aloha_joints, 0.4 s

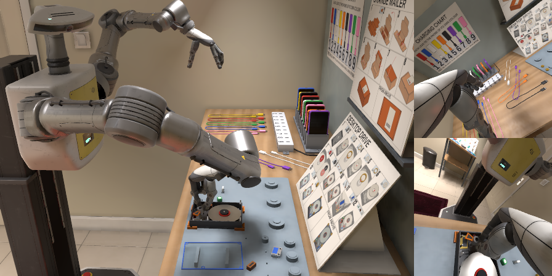R joints 94 57 -117 91 -33 71 54, 494 -172 57, -3 2 -100, -86 51 4, 0, tips 17 40 134, 18 61 136, 7 48 69, -11 46 60. L joints 61 119 -36 137 100 -65 47, 451 419 336, 0 0 -100, -100 0 0, 104, tips 9 10 133, 25 -112 135, 6 -113 135, -11 -113 131. Torso joints 643. Base. Camera 605 -1133 662, -9 92 -38, 100 9 -2
[1.069, 2.085, -0.627, 2.388, 1.744, -1.132, 0.825, 1.00, 0.009, 0.010, 0.133, 0.025, -0.112, 0.135, 0.006, -0.113, 0.135, -0.011, -0.113, 0.131, 1.648, 0.993, -2.040, 1.595, -0.573, 1.243, 0.945, 0.00, 0.017, 0.040, 0.134, 0.018, 0.061, 0.136, 0.007, 0.048, 0.069, -0.011, 0.046, 0.060, 0.643, 0.000, 0.000, 0.000]

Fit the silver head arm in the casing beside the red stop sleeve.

[1.068, 2.085, -0.628, 2.388, 1.744, -1.132, 0.824, 1.00, 0.009, 0.010, 0.133, 0.025, -0.112, 0.135, 0.006, -0.113, 0.135, -0.011, -0.113, 0.131, 1.652, 0.975, -2.051, 1.584, -0.568, 1.245, 0.981, 0.00, 0.018, 0.051, 0.131, 0.019, 0.049, 0.132, 0.007, 0.048, 0.068, -0.011, 0.046, 0.061, 0.643, 0.000, 0.000, 0.000]
